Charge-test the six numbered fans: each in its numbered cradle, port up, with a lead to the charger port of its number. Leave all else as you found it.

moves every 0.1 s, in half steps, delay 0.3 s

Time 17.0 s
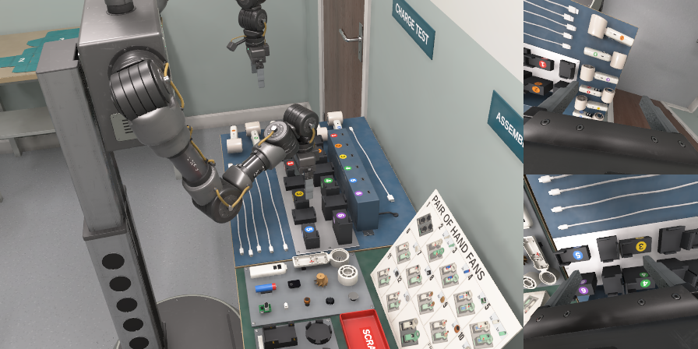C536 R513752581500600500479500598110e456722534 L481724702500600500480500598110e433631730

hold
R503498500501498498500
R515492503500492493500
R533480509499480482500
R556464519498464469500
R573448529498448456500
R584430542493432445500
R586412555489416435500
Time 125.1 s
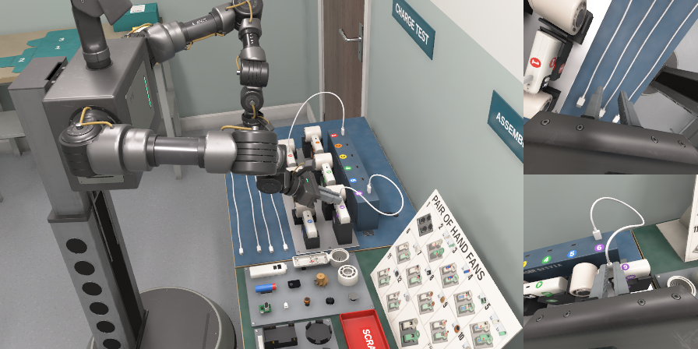C536 R537754566586550510512499401018e484673509 L475764636496599488409491459028e476661695

R464480494499500502500 L498500499502500501500
R442480491492494506500 L489502503509504503500
R430486489485486512500 L479502506517508506500e519506462
R424502488474474521500 L475504506519512506500e520516458
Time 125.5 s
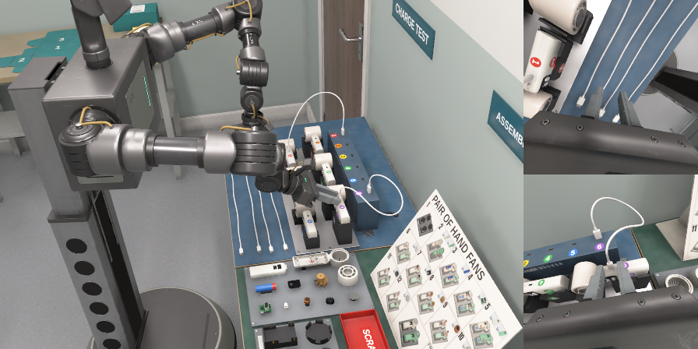C536 R534752566585551510512499401023e484673507 L475764636495599488409491459028e476661694

R425516484465464529500 L475506504518510508500
R428528482462460534500 L477508505518510508500
R430532481462458534500 L480508504516508508500
R432532482462458534500 L480508504515508507500
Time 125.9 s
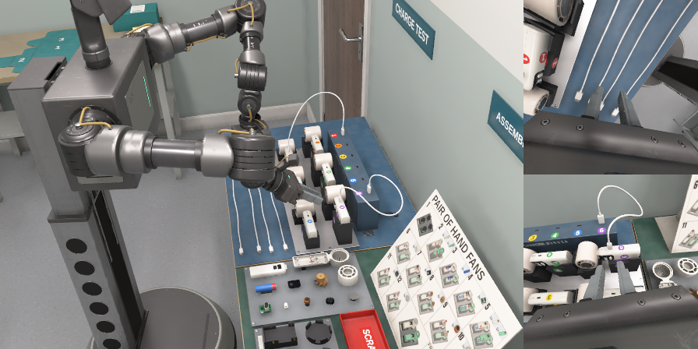C536 R521751564578561513525489404023e483672504 L471765637492600499407492464028e479662689

R433532480461460534500 L481508506515508505500
R432532482459460535500e503474524 L480508510517508506500
R434530482459460535500e504476533 L479508512517510506500
R435526481460460533500e505476548 L480508516515510505500
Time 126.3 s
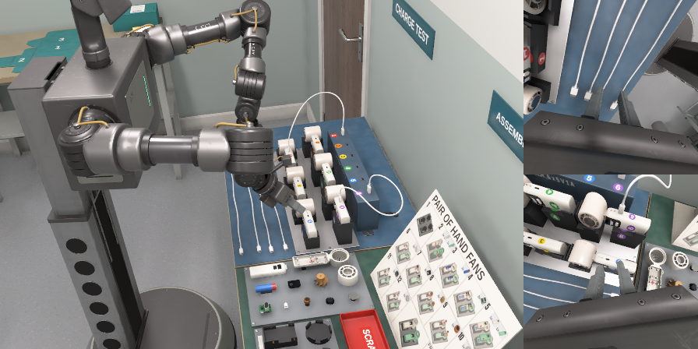C536 R505758560555582513558473423023e483664501 L467766638486598512406491469028e484663678

R433526480458462532500e506486552 L479508518516510503500
R433524480456462532500e506492565 L480508523518508502500
R434522482456464532497e505500575 L477508524519510500497
R435520481454464531500e502504589 L477508530519510500497
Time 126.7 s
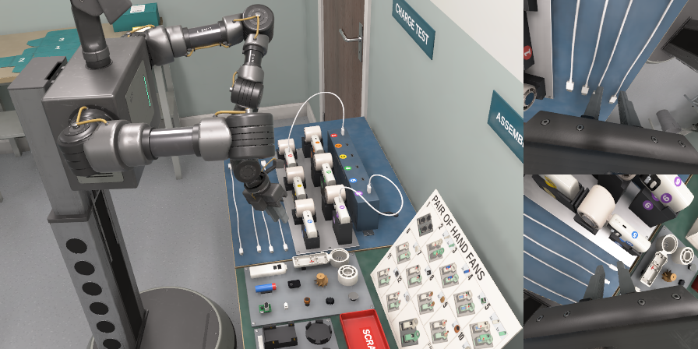C536 R494763556536593502580471448023e483661507 L463768640484596523404491473028e486664672

R435520481454464531500e497512598 L477508532520510498500
R434522482453464529500e493526603 L475510536520510496500
R437524481453466527500e489536602 L474514535520512496500e509520442
R446522484458470524500 L479514533518510497500e506512437
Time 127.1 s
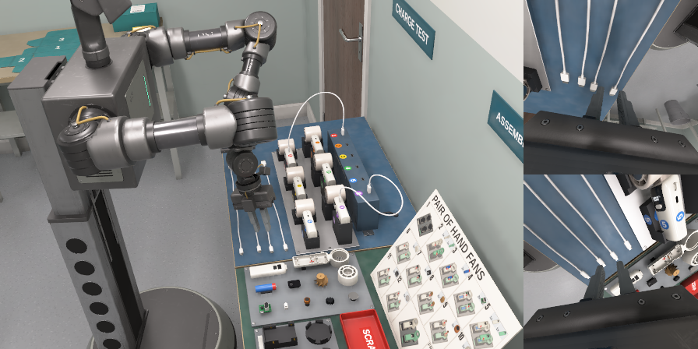C536 R479768552515596476596480482020e484661526 L458770646487592537402494479025e488667662

R458522486464476520500 L482514528516508497500
R471520492475484513500 L487514521511504497500
R484516497485490508500 L492514512507504498500
R494512500 L496512507
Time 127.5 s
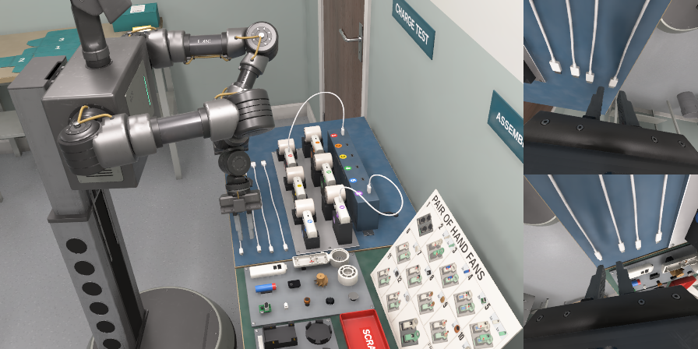C536 R469772549508588454600494505020e482666541 L454772652491587548401498485025e488670653

R496510499 L499508502
L500504500
hold
hold
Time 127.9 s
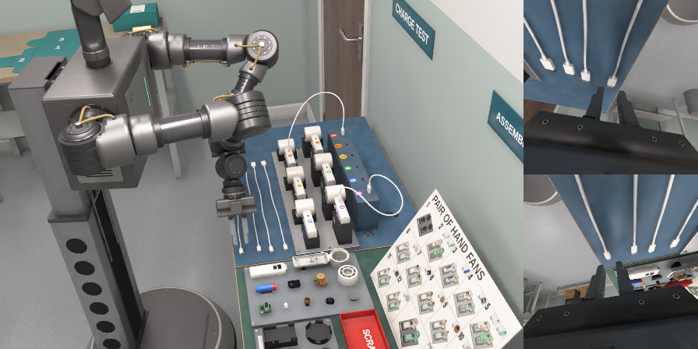C536 R466775548507584446599500512020e480673549 L453775655494585552401500487025e488675649

hold
R497514501 L498514499502500501500
R495528503 L498528499e497534501
R495532503 L500530500e496538505
R497524501 L502524501
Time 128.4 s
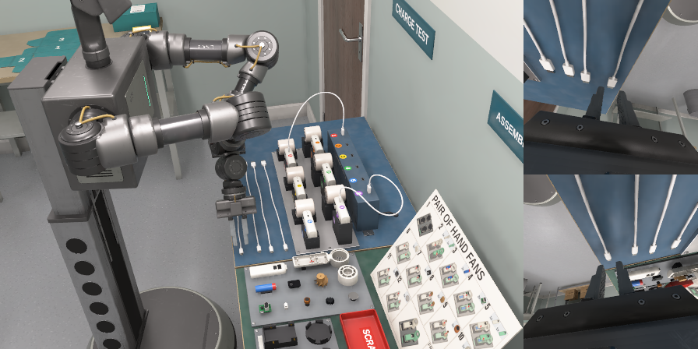C536 R466775548507584446599499511020e480673549 L453775655494585552401500487025e488675649

R499514502498500499500 L500516500
R498508499500500500480 L498510499500500500475
R500504500500500500500
hold
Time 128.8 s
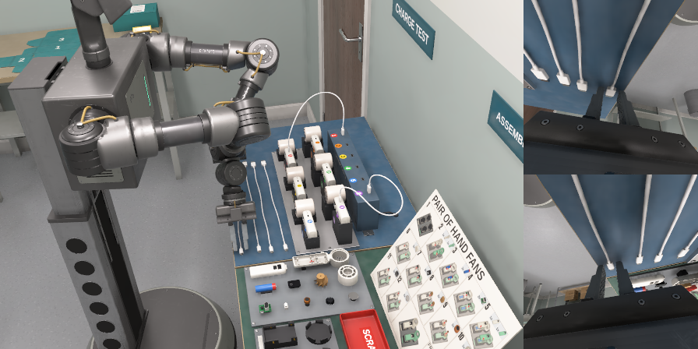C536 R465781549507584446599500511020e479678551 L453781655493585553401500487025e488682649

hold
hold
hold
R503500499 L503500499498500499500
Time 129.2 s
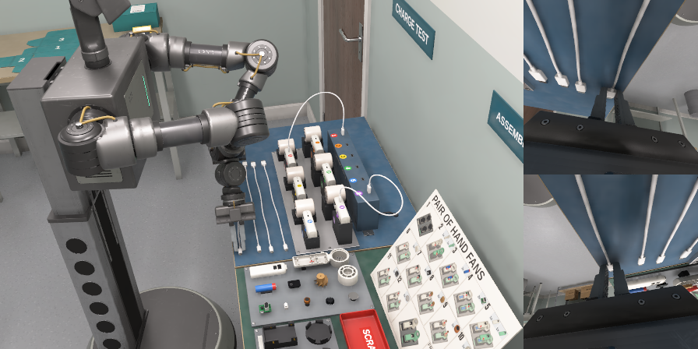C536 R465781549506584446599500511010e479678551 L452781655493584553401500487015e488682649

R506482502509500499500 L508478490492498497500
R509460505515504499500 L518454478485492493500
R516446503524510497500 L539434458477480486500
R522452497531516496500 L557432441472470482500
R532464492535520490500 L575438432470462477500
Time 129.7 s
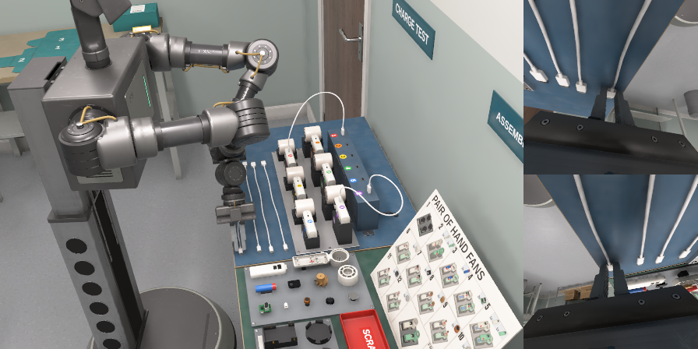C536 R465780549507585447599499512010e479677550 L453780654494585551401500487015e488680650

R537480491535520490500 L582450430469460473500
R539488492533522488500 L586458430470458471500
R539490492533522488500 L586460430470458469500e491456527
R536490493532522487500 L586462430471460467500e493464515
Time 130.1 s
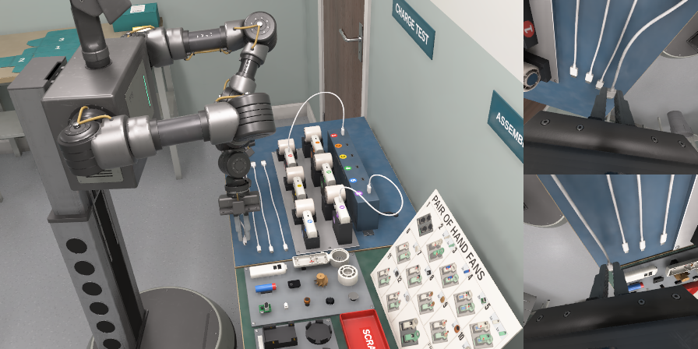C536 R470771549506593464600494501010e484665533 L463767644496594535406508468015e488663660

R534490492530522487500 L586462430471460465500e495472503
R535490495528522486500 L585462427472460463500
R534488499526522485500 L583462428473460461500
R532488500523522487500 L578464429473462460500
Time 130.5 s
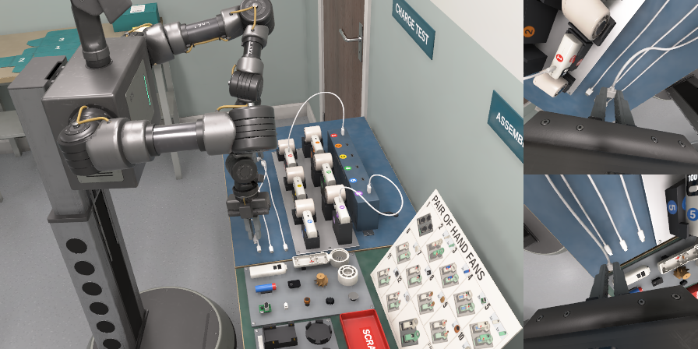C536 R477769547510598485598488484010e484662513 L481759630509598516421517440015e486654665

R529486501521522486500 L576462430474462458500
R529484501521522486500e487496451 L573464432476462458500
R528482503521522486500 L574466430476462456500
R527480502521522486500 L575470432478462457500
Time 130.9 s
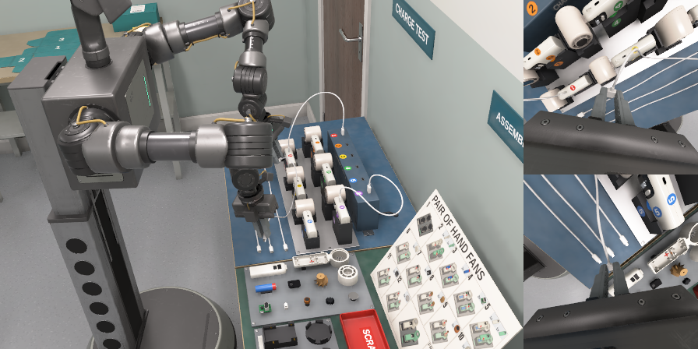C536 R484766547518598500593483467010e482662498 L497751616532595503446521418015e486651662

R527478502521522486500 L578474435479464455500e498512398
R527478501523524487500 L589482441479464455500e495520401
R529480501525524487500 L598490446479466455500
R527482501525522487500 L607500457481470462500
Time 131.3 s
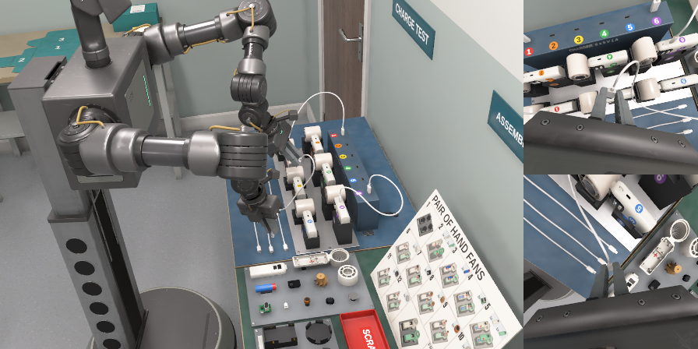C536 R491762547530595512583480448010e479662487 L514744600561580501480516403015e486651642

R525482500523518487500 L609508471485476470500
R522484499521516488500 L604514486490484478500
R517488499518512491500 L590516496494490485500e502548501
R511492499513510494500 L570516504e506538513
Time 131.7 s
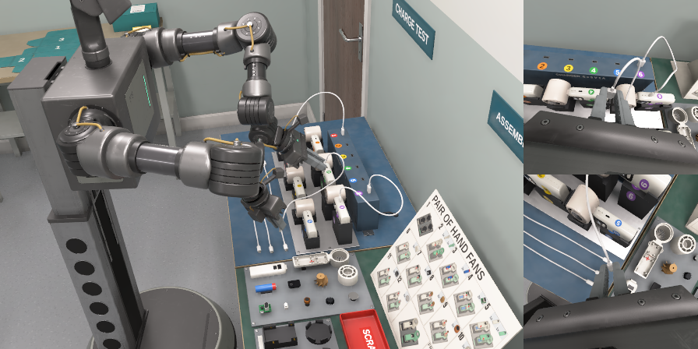C536 R496758547540589522572484433010e474665477 L534742590579561507505505400015e485659629

R509494499508506494500 L553514507499498497500e506528513
R504496499505504497500 L536510506e505518510
R503498499504502499500 L526508504e505516510
R500500500503502499500 L516506503e503514511
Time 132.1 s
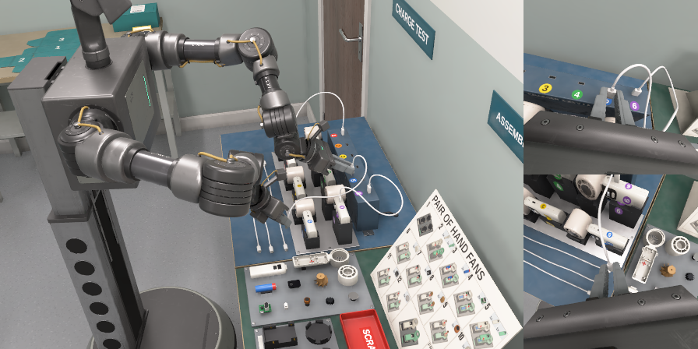C536 R499756547548583528566488425010e471668471 L551745589584554510512500401015e486667629

R502498501 L510504501e503512509
hold
hold
hold
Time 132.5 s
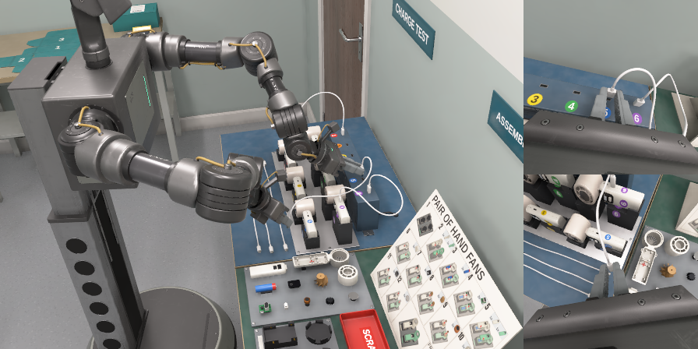C536 R500756546549582529564489424010e470669469 L556746589584554510512500401015e486669630

hold
hold
L499504502501500498500
L499508504501500496500
L499514502
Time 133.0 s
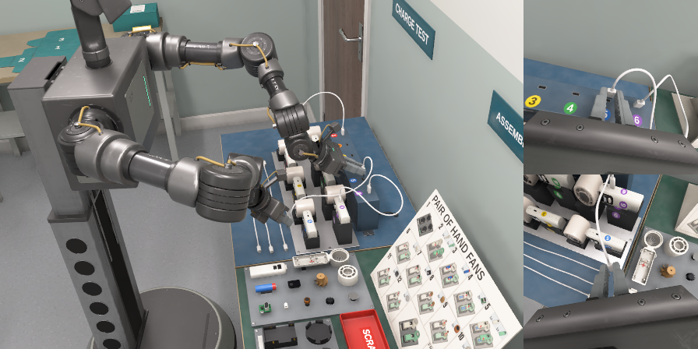C536 R500756547549582529564488424010e470669469 L556747589584554510512500401015e486670631

L500514500
L500512500
L500510500
L500510500
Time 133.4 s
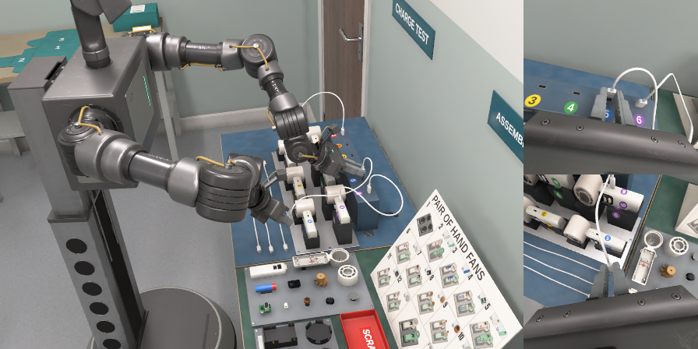C536 R500756547549582529564488424010e470669469 L556748590585552511512500401015e486672631

L500512500
L499516502499500502500
L499520502
R502502501 L499524502
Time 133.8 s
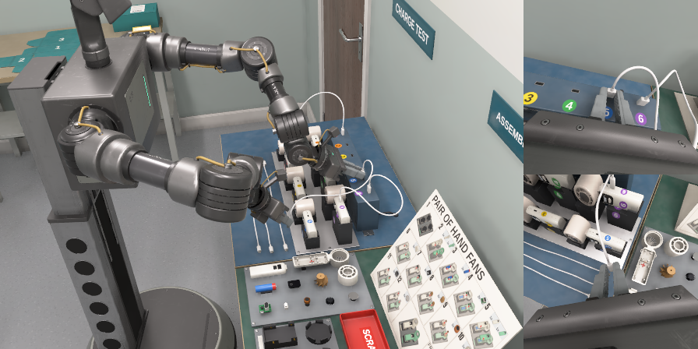C536 R500756547549582529564488424010e470669469 L556750590585552511512500401015e486673630

L500528500500500506500
hold
hold
L500508500
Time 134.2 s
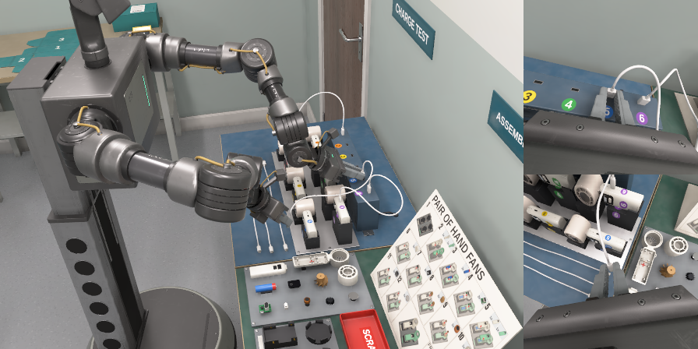C536 R500756547549582529564488424010e470669470 L556751590585551510512499401015e486675630

L500500500500500506513
L500498500
hold
hold
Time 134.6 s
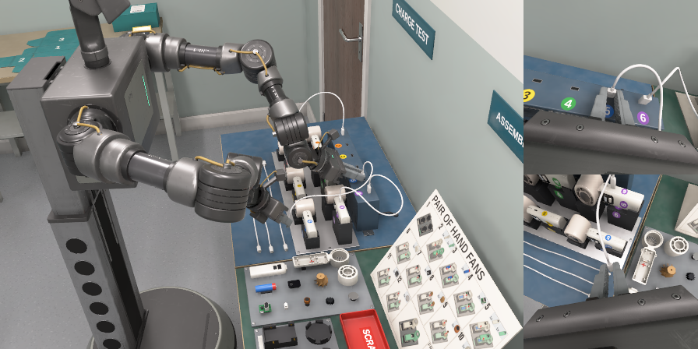C536 R500756547549582529564488424010e470669470 L556752590585552511513500401015e486675630

L496496501
L482488498
L463478496
L439474493500502500500
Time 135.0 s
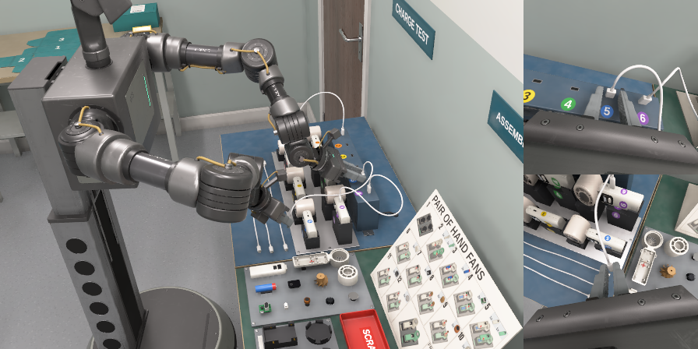C536 R500756547549582529564488424010e470669470 L556752590584553511513500401028e486674630

L418476492499504502500
L394476488498510506500e499474497
L384478489496518511500e502458501
L396488495495530522500e507456549
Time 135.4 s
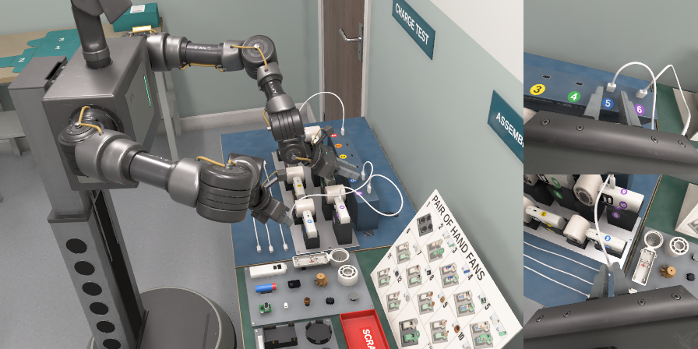C536 R500756547549582529564488424010e470669470 L550748589584554510512500401028e487672631

R497498501503502499500 L418502507494542530500
R495496509509506492500 L453514522493550534500
R491492514514512484500 L477518532495554534500
R486488516517516480500 L492516544499556534500
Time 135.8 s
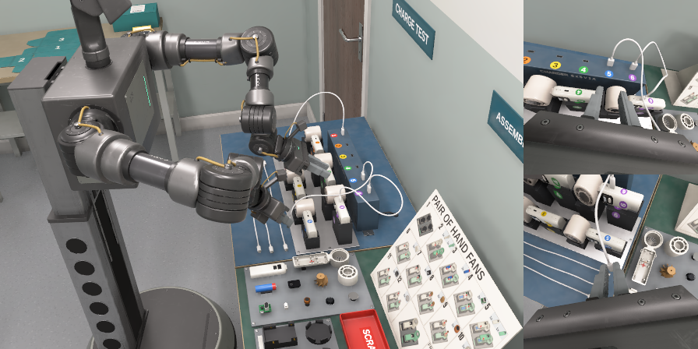C536 R500756546549582529564488424010e470669470 L529744587580560499500498400028e487665635

R485484514519518481500 L488510555505558531500
R484476518520522485500 L469500574513556523500
R486472523520524492500e526490542 L443494591521550513500
R493474527516524497500 L421490592527540507500
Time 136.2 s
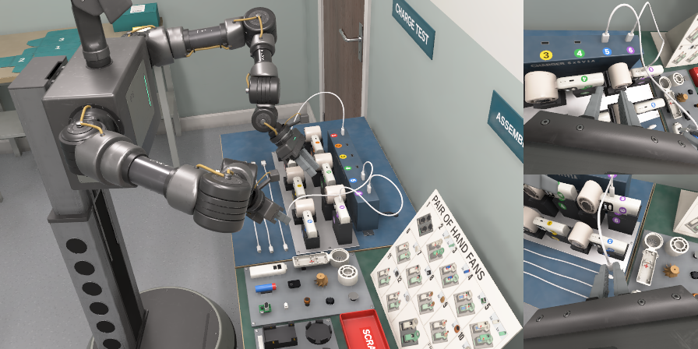C536 R499754549558575531558489419010e469674467 L522748593559576473467492406028e487663666

R499480527511524499500 L410494588529532501500e474456546
R511486523507524498500e571382698 L410504580529530501500e476462534
R522492518505524497500e552392726 L414518577528532505500e480478535
R533500515502524494500e527434705 L426532572523534512500e478498535
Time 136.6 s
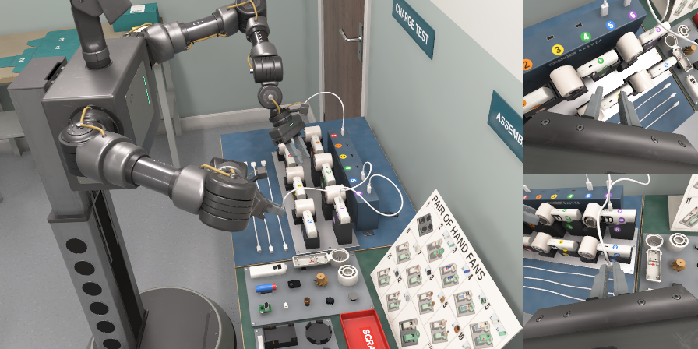C536 R496749554568566530542498409010e477669481 L510747611539587468436501423028e479656689

R537504514500522494500e510478666 L448540563520536517500
R534510511500518494500e502502621 L467544548515532520500
R529512508500514494500e498510582 L480538534511526518500
R522510503500510494500 L488528523508520513500
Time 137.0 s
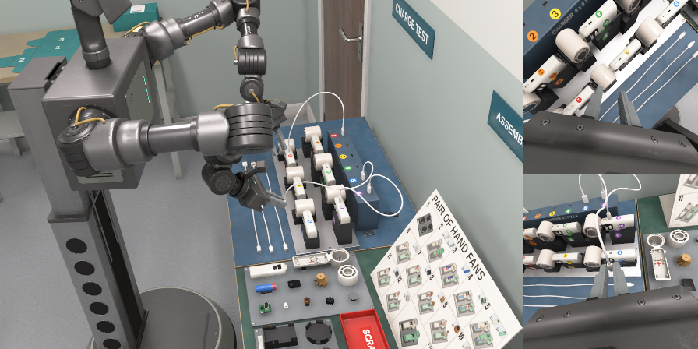C536 R499748558574563522528501404010e484656518 L494750626529593476420509440028e475654696

R515508501499506496500 L494518517506514508500
R512508502499504496500 L496512511503508505500
R511508504501504496500 L498508506501504504500e498514506
R521514507500506494500 L499504502501502503500e499514504
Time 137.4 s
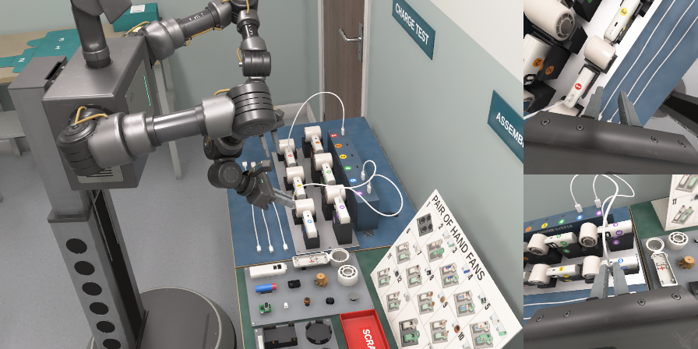C536 R504750560578560516519501402010e483658530 L490757633515597479410504456028e474656699

R534526507501508492500
R535530508501508492500
R530526504500506494500
R518518504
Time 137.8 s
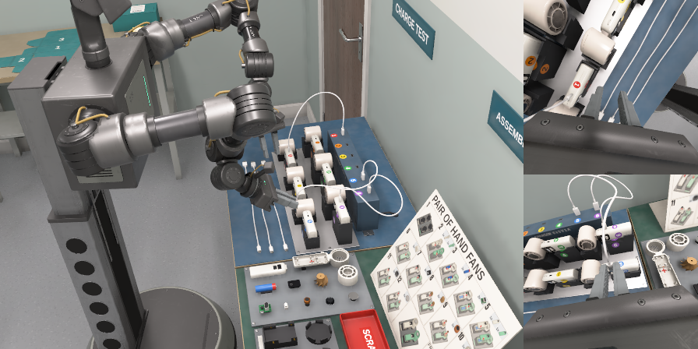C536 R508752561581557513516500401010e483662533 L490759634512597480409502458028e473659700

R512510502e506508483
R506506502e506510475
R504504499e505510472
R503504499e504512476
